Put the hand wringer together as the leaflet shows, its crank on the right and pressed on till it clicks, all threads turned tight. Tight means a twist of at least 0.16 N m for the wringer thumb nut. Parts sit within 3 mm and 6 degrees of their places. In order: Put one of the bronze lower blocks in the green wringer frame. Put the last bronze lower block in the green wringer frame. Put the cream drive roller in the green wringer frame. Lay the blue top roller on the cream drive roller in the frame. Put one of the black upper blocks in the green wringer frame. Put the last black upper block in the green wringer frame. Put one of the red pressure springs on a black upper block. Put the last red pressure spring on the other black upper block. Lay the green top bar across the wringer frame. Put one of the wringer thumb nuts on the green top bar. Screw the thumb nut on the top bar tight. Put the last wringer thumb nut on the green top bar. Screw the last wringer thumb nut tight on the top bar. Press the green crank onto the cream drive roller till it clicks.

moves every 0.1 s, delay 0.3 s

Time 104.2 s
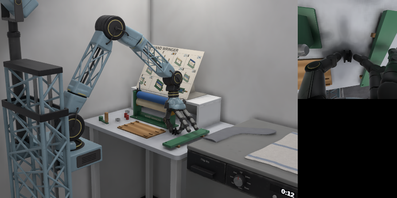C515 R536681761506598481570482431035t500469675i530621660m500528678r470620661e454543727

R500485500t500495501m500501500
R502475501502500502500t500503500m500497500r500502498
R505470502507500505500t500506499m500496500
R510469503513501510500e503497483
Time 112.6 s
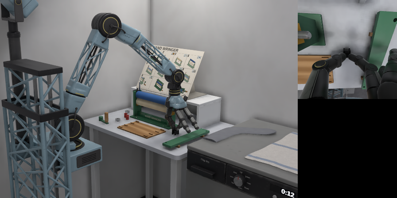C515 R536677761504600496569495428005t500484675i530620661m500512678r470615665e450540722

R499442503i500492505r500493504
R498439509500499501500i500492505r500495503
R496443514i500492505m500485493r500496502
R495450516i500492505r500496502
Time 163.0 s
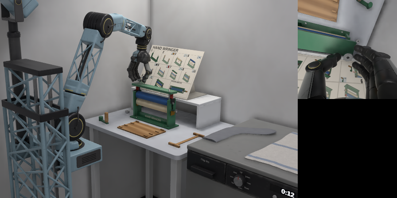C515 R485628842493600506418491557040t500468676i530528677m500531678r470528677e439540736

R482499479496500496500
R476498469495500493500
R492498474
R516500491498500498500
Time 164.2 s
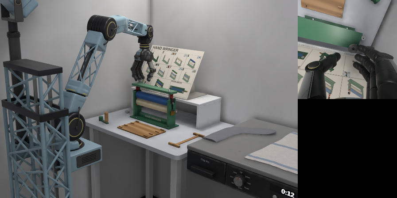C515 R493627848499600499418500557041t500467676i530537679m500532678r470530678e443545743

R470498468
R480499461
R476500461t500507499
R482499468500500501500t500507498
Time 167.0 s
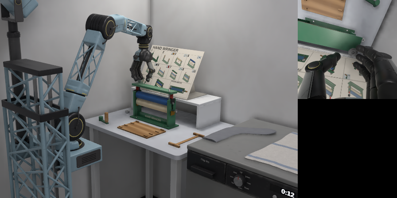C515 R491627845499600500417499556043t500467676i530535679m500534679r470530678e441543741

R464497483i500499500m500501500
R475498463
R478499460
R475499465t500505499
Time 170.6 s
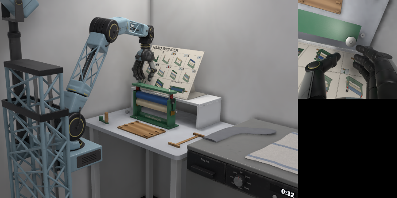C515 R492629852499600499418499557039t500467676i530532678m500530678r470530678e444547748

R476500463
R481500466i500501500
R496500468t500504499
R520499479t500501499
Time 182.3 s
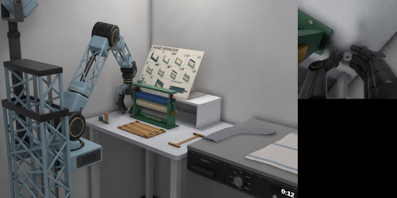C515 R465682856497600501404496529024t500476676i530517677m500523679r470517677e445554759

Rm500490497
R500498500t500507498
R500490500
R499481500
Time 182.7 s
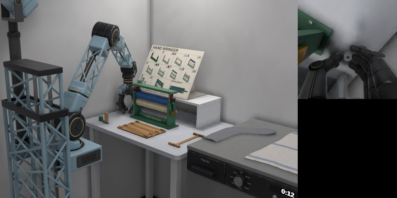C515 R465682856496600501404496529023t500477675i530515676m500524679r470515676e445554759

R496479498
R492483497
R487486493
R483484488
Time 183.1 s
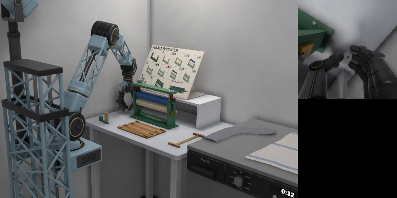C515 R465677856497600502404496529023t500477675i530515676m500524679r470515676e444553757

R478476481
R475467475
R479463470499499500500
R488464467
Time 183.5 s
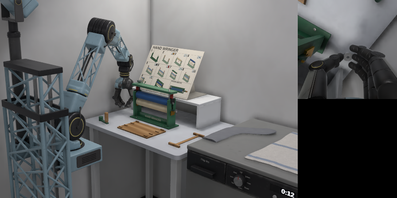C515 R459671852497600502405496529023t500477675i530515676m500524679r470515676e440549752

R504465464
R519465461
R534469460499499501500
R543473461
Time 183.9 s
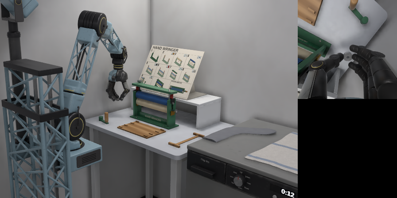C515 R452656839497600501404497529023t500477675i530515676m500524679r470515676e432539738

R547476463
R548477463
R548477464500499500500
R548476464
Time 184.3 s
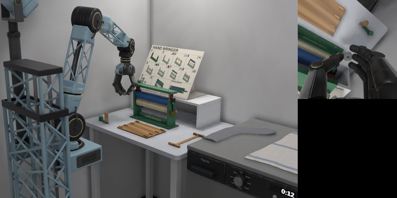C515 R466643823496600501404496528023t500477675i530515676m500524679r470515676e427533723

R548476464
R548477464499500499500
R548478464
R548478465499499500500
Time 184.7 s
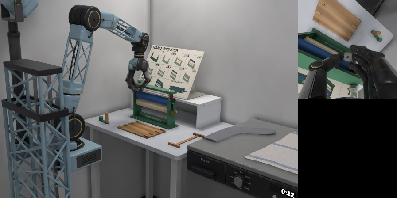C515 R486633807496600502404496527023t500477675i530515676m500524679r470515676e427531715

R549480468
R549484473
R544490483499500499500
R536495492
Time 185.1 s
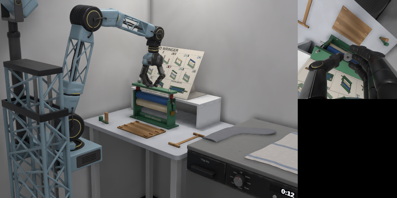C515 R506624792496600501403496526023t500477675i530515676m500524679r470515676e429531711

R526499498
R518500499
R510500500
R505499500
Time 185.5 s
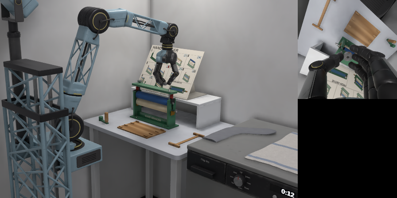C515 R523620786496600501403496525023t500477675i530515676m500524679r470515676e437533713

R502499500
R501500500
hold
R500500500t500507498m500489496
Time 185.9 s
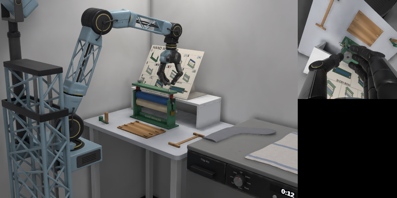C515 R527620785496600501403496526023t500477675i530515676m500524679r470515676e440534714

hold
hold
R501501500501500502500
R502503501502500505500
R503504501502500505500
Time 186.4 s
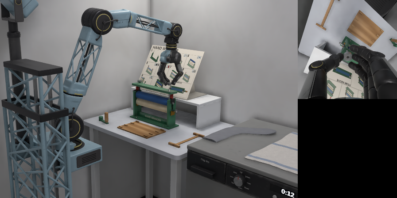C515 R528620785497600501403497526023t500477675i530515676m500524679r470515676e441534714

R501505501
R499504500
R500505500
R500505500
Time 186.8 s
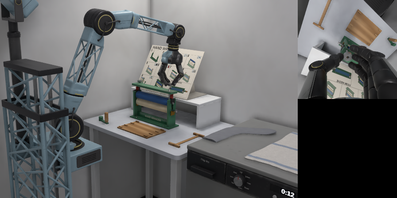C515 R528621786492600503404491526023t500477675i530515676m500524679r470515676e443535715

R500505500
R500505500
R500506500
R500505500
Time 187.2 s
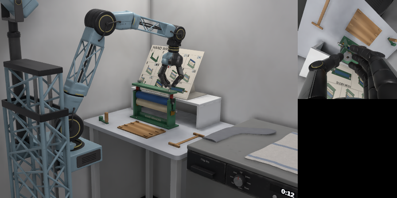C515 R528623786491600503404491525023t500477675i530515676m500524679r470515676e444536715

R500505500
R500505500
R500505500
R500505500
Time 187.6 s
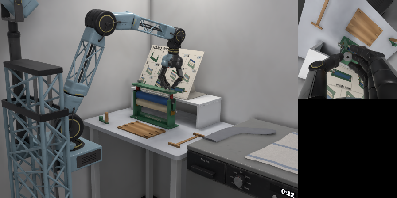C515 R528625786491600503404491525023t500477675i530515676m500524679r470515676e444536715

R500505500
R500505499
R500499500
hold
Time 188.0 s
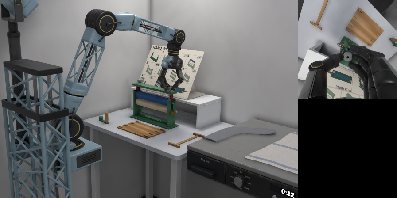C515 R528628786491600503404491525023t500477675i530515676m500524679r470515676e445536715

hold
hold
hold
hold
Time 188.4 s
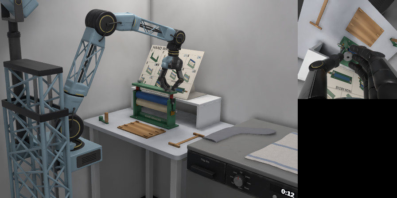C515 R528628786491600503404491525023t500477675i530515676m500524678r470515676e445536715

Rt500504499m500493498
Rt500501500m500499500
Rt500499500i500501500m500501500r500501500
hold
Rt500499500i500502500m500501500r500502500
Rt500499500i500502500r500502500
Rt500496499i500505500m500504499r500505500
Rt500490500i500512501m500507499r500512501
Rt500491500i500512501r500512501
Rt500495500i500510501m500503500r500510501
Rt500498500i500505501m500499500r500505501
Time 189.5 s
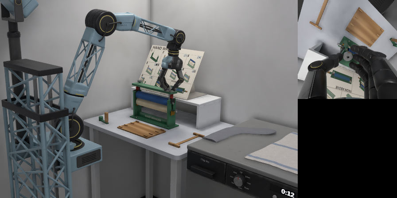C515 R528628786491600503404491525030t500474675i530518676m500528678r470518676e445536715

hold
R496500492499500498500
R488500472498500494500i500501500
R488498462498500492500
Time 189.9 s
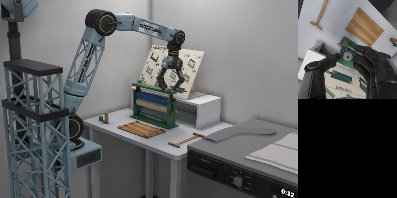C515 R528628786491600503404491525041t500467675i530529678m500532678r470530678e445536715

R505497474498500494500
R520500500
R521503530
R516500546
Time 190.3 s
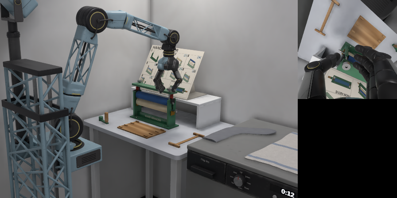C515 R525627775500600501403499526040t500467675i530530678m500531678r470530678e436532710

R515502547r500490498
R509501541r500496499
R494500535m500491499r500499500
R481501524i500490499m500497500
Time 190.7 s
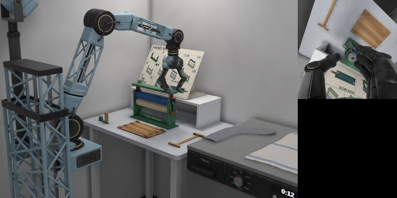C515 R532628787500600499403500525049t500467675i530531678m500539679r470532678e443535715

R470499496m500499500
R471498472i500498500m500501500
R484499459501500500500
R495500457i500501500
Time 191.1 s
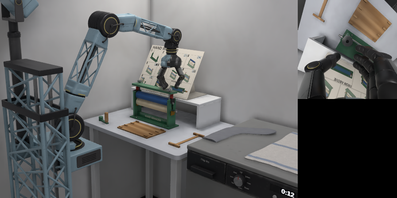C515 R528628798500600499403500526039t500467675i530531678m500529678r470530678e447538721

R492503455t500508499
R497500465t500508499
R519500478t500503500
R534500497
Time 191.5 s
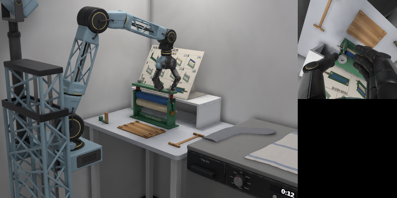C515 R522628782501600500403501525044t500463676i530530678m500530678r470530678e436533712

R529501523
R516500542
R512501547r500488498
R509502543
